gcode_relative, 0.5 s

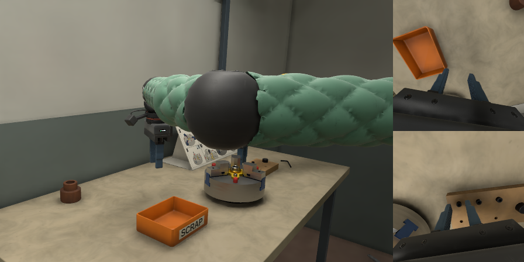R 801 -115 57, 0 0 -100, 10 -99 0, 32. L 850 350 152, 0 0 -100, 87 -50 0, 46. Base. Camera 208 1048 451, 57 -80 -21, -81 -59 5

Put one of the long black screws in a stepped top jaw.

T1 G91 G1 X0.7 Y-0.6 Z-13.9
